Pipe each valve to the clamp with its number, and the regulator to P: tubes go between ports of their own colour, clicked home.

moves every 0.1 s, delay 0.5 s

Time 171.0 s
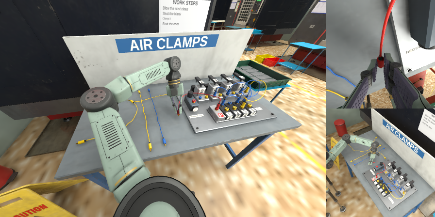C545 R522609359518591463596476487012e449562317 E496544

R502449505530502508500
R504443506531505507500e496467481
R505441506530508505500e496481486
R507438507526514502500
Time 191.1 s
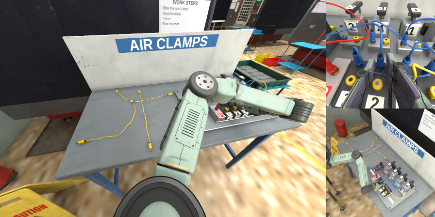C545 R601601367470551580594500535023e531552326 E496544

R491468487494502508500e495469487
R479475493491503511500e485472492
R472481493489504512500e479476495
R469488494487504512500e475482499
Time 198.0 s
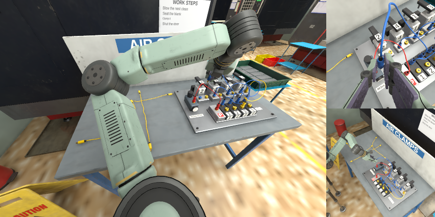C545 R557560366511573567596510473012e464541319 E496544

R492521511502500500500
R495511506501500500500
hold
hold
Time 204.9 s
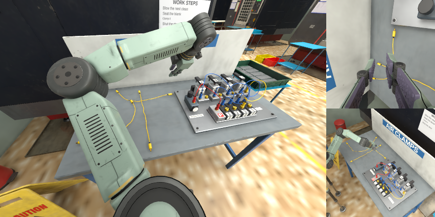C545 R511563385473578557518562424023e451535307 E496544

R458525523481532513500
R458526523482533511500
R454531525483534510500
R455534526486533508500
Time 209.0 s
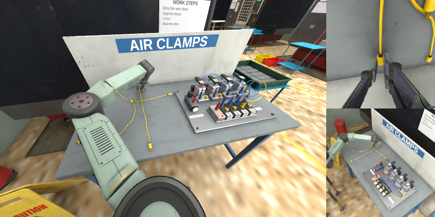C545 R456612418465583544408478468012e440561310 E496544

R507481495497484493500
R511471492495476489500
R513464489494470486500
R515462487494468485500
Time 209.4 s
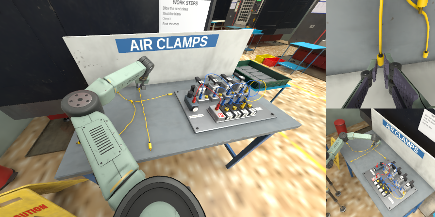C545 R456609418465583544408478468012e440560309 E496544

R515464486494468485500
R515468484494468485500
R514472483495467486500
R513476482496467486500
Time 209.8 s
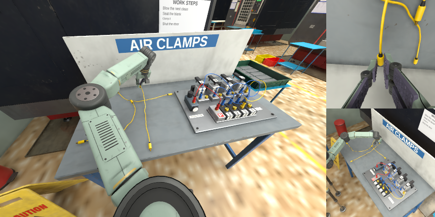C545 R459599416466589530418487445012e446556313 E496544

R512480482497467486500
R512483481497467486500
R513485478497466486500
R513488477497466486500
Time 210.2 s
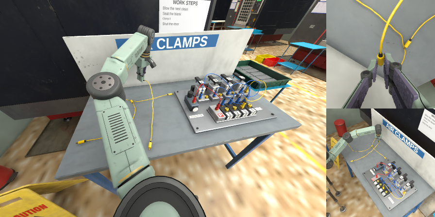C545 R466585409478597508450496413012e458550319 E496544

R514490476497467486500
R515492477498468485500e468502479
R518493477499467484500e464503474
R521494476500467482500
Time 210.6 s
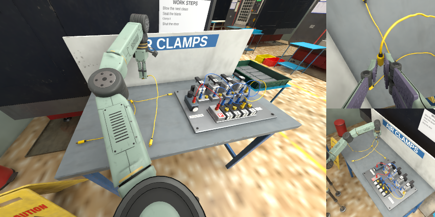C545 R472576402497600498496498400012e460547320 E496544

R525496476502469480500
R528498476507473477500
R532498477511477475500
R534500479515480474500
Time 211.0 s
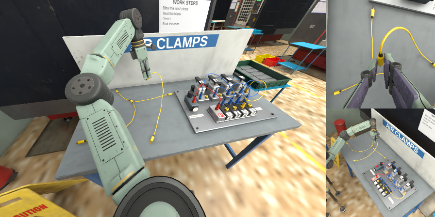C545 R478572392519598499543491410012e449548313 E496544

R537503481517482473500
R539504483519483473500
R541504485520483474500
R541503486517485478500
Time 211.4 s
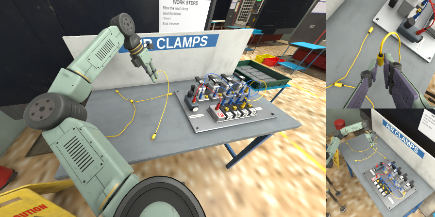C545 R489570382543588519572479434012e432553298 E496544

R542503487514486483500
R544503487511487487500
R554502485508487493500
R562501486505486499500
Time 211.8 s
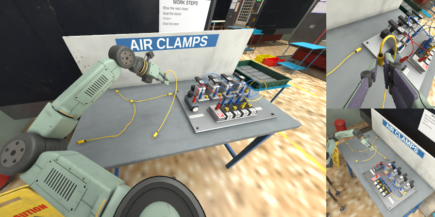C545 R505571375561559553578465448012e418571280 E496544

R567499488502485501500e550500588
R566498490501484502500e566479589
R566499490499484504500e582457581
R566498490498485505500e596451567
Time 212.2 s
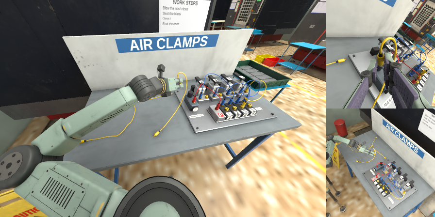C545 R523573370558533574580457458012e415577273 E496544

R566497491496485507500e604454552
R566497492494485508500
R567497492493485508500
R566498492492486508500
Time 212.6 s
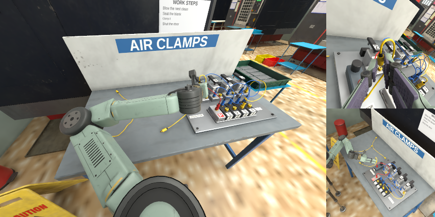C545 R551573365539532586588459475012e434574305 E496544

R566500493493489509500
R567502496495492511500
R566506500497496513500
R563510503498498513500
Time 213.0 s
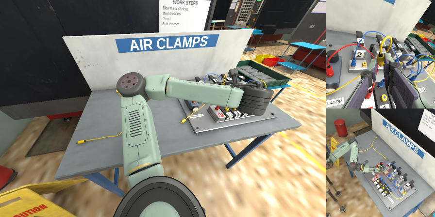C545 R579572362516541590595468498012e476555329 E496544

R551516505498500512500
R536519506498501510500
R521521506499502506500
R509520504500502503500
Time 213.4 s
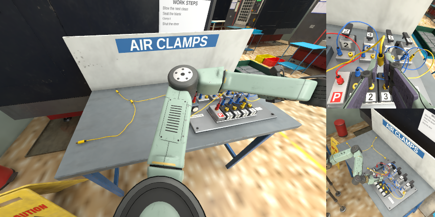C545 R607572360495550587597482516012e518548329 E496544

R502514503
hold
R499501501499500500500
R500500500
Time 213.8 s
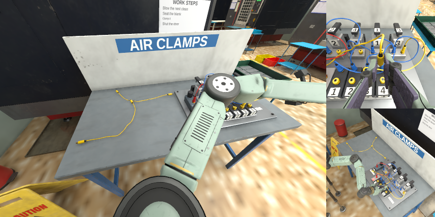C545 R626578361484551585598499519012e545551319 E496544

hold
hold
hold
R500509499501500499500
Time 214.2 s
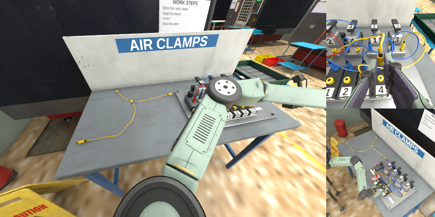C545 R627582362485550585599500517012e547553319 E496544

R501517497502500499500
R501521497502500499500e501505501
R501519497e501499499
R500519498e500501500
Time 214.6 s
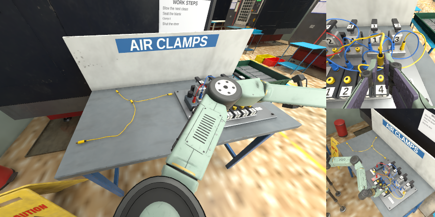C545 R627582362485551585598501517012e547553319 E496544

R500519499
R500517502
R500512503
R499509503
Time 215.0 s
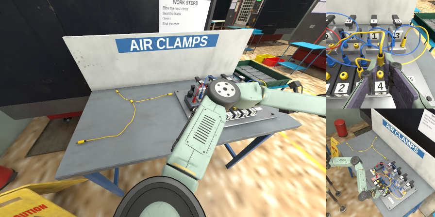C545 R628589361485549586598499518012e547555319 E496544

R499508503
R500508502
R500511500499500500500
R501516500497501500500
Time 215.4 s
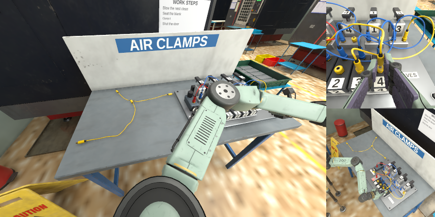C545 R628596361485549586598499517012e547557320 E496544

R501516500496501500500
R501514501
R501511501497500500500
R501505501498500500500
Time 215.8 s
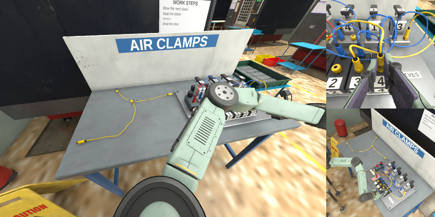C545 R628599362485549586598499518012e547559320 E496544

R501499500500500500500
R501498500
hold
R500497500
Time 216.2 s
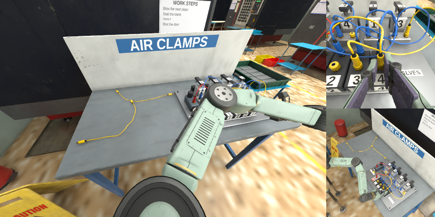C545 R628601363486549586598499517012e548560321 E496544

hold
R500500500500500500500
hold
hold
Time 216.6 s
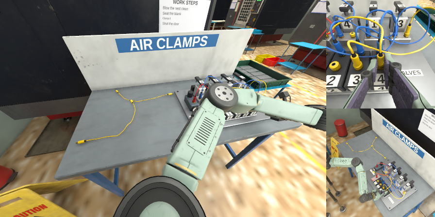C545 R627601362485550586598499518012e547560320 E496544

hold
R500500500500500500511
hold
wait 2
R500500499
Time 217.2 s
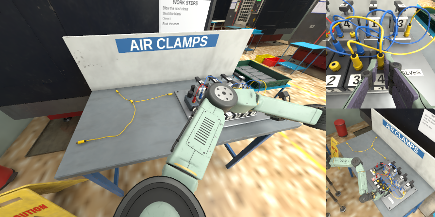C545 R627601362485550585598499518012e547560320 E496544

R502492490501500500500
R504481479
R506472467e508476487
R507468459e510472483
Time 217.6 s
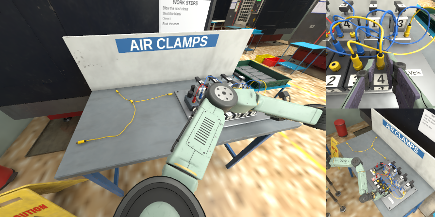C545 R627601362485550585598499518023e547560320 E496544

R505465466e508476485
R502465482
R500464492
R500464493
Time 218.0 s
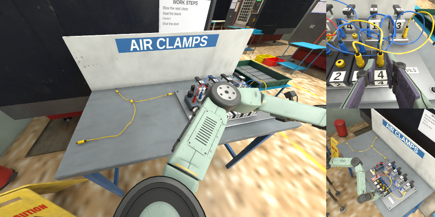C545 R628596356485549586598499518023e548558319 E496544

R500463493
R497463493
R491466496501500501500
R485470499502501503500
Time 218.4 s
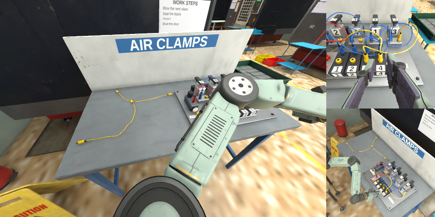C545 R630581344485549586598499517023e551547313 E496544

R475482504501501506500e479481502
R466492508498501508500e472483507
R461498511494501510500e467487511
R460500512491503511500
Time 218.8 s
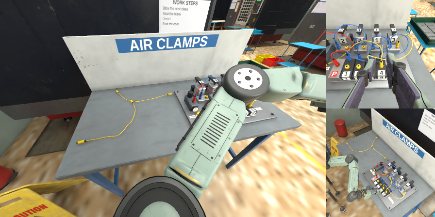C545 R629565341485549586598499517023e551540310 E496544

R458499513487505513500
R456498514482508514522
R456499515478511514500e455500515
R456502516475514514500e455505516
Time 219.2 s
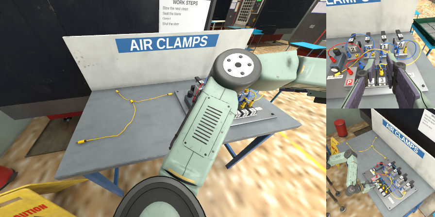C545 R618558343483549586598508515023e542532311 E496544

R457506517473517513500e456510515
R458509519471520512500
R459515521469522510500
R463520522468523508500
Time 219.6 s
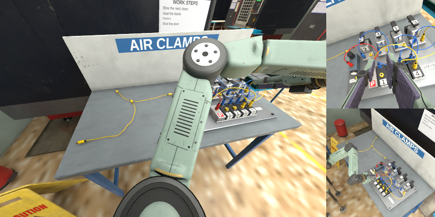C545 R600557349480563575596528501025e525528316 E496544

R467527522468523506500
R471532521469522504500e486521510
R476536519470519503500e495515507
R483535514474516502500e503514506
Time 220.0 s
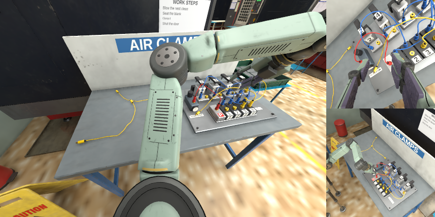C545 R581560356484585550585538462045e506532322 E496544

R490531509480511502500e508516506
R495525506486507501500e510512505
R498515503492504501500e507506502
R499505501
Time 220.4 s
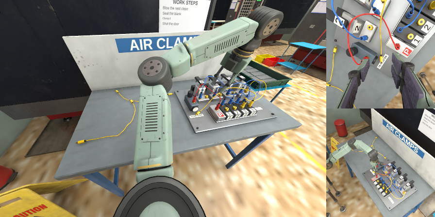C545 R567572365488599510564515424045e496542328 E496544

R500500499500500500500
hold
R500501500500500500474
R499507500503499499500e491496499
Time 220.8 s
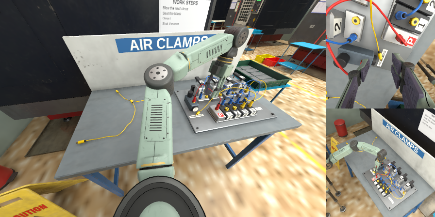C545 R563584368486598484551494414045e498548330 E496544

R497515498506498497500e479493497
R494523497509496494500e466496496
R493530496511494492500
R494532497509494492500
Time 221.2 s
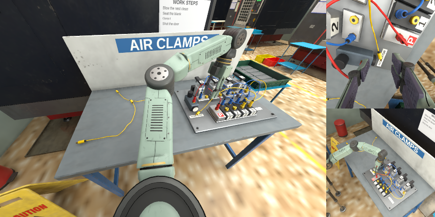C545 R563585368486598483551493414045e499548330 E496544

R496533497505496493500
R498529499502498496500
R498524500
R499518500
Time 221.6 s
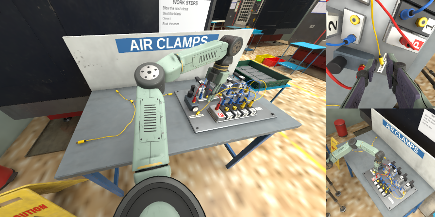C545 R562592368492599493554499416020e491547329 E496544

R500514500
R500512500
R500511500
R500508500
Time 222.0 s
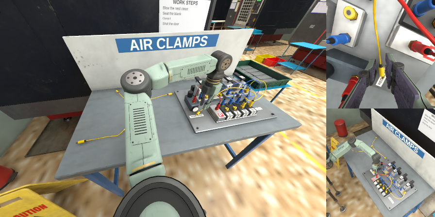C545 R560606367500600500559500419019e479552329 E496544

R500505500500500500481
hold
hold
hold
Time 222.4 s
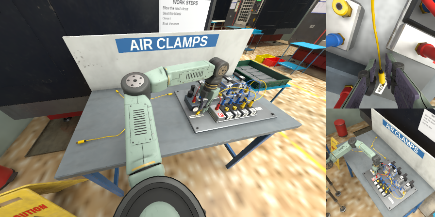C545 R560612367500600500559500419019e478555329 E496544

hold
hold
hold
hold
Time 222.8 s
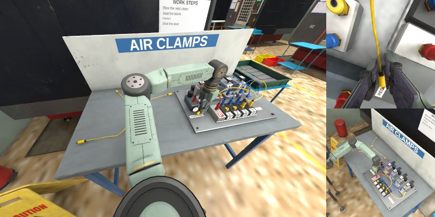C545 R560614367500600500559500419011e478556330 E496544

hold
R500497498
R501492496
R501485495
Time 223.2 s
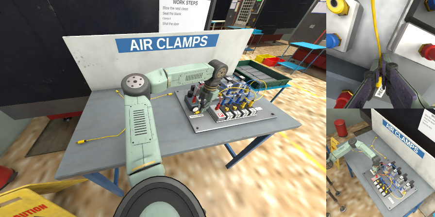C545 R560613367500600500559500419003e478556330 E496544

R501478496
R501472497
R501468498
R500477499
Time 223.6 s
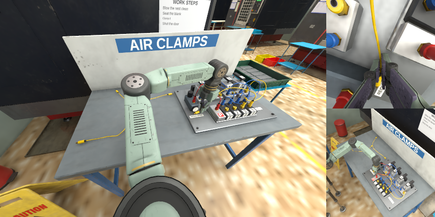C545 R560613366500600500559500419002e478556330 E496544

R500490500
hold
hold
hold
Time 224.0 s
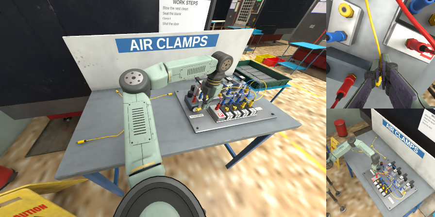C545 R561603364500600500559500419002e478551328 E496544

R500489498502501497500
R501476496505502495500
R502464493508503493500
R503459489510504491500
R504458484510509490500e479491489
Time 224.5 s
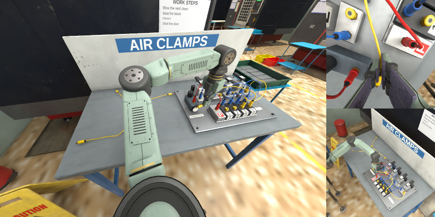C545 R561598364500600500559500419002e479549328 E496544

R505461477510513491500e482506496
R508475469508517493500e486513500
R509491463505520495500e488514501
R508511464501521497500
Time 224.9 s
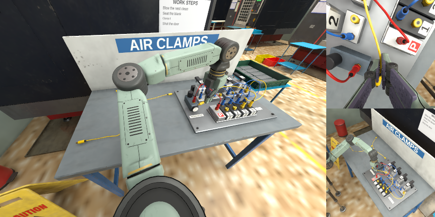C545 R561589363506600507556502418002e475545325 E496544

R505528472498518499500
R503542486495513500500
R500546499493507500500e492524504
R499547506494504499500
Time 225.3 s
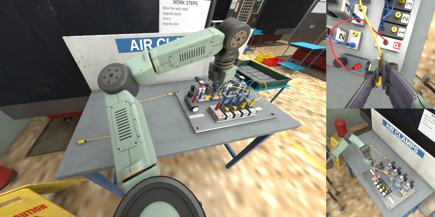C545 R564574353521596519542509410002e467545322 E496544

R498545507496503499500
R499538506
R499530505499500500500
R500519503
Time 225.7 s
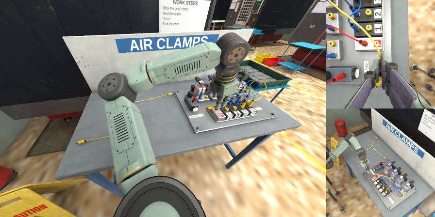C545 R566584341528595512518507402002e464554324 E496544

R500513502500500500517
R500506501
hold
hold
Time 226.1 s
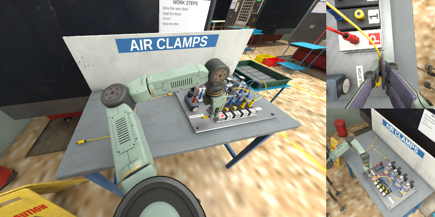C545 R566603344529596504513500401002e461564325 E496544

R500500500
hold
R499499500500500500506
R497490499
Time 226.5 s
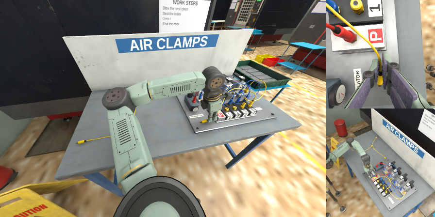C545 R565609345529595504513500401009e460568325 E496544

R494481499500500502518
R495479500499501509500
R497481500498503517510
R498483500498504521500
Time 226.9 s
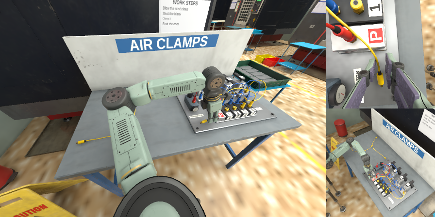C545 R565609345529596504513500401019e460567325 E496544

R497483500498504521504
R497483500498504521500
R498484500499504520500
R499489500500502513500
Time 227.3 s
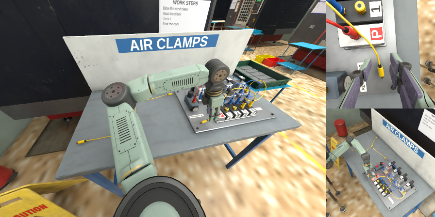C545 R564602345521598503512500401039e462562325 E496544

R500496500500501505500
R499500501
hold
R499502500500499501479
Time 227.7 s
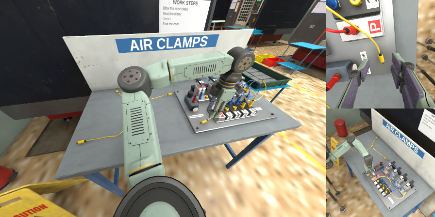C545 R562594345491600499506500400045e478549328 E496544

R496510499500493505500
R494519498499487510500
R494524498500482514500
R494525499501481514500
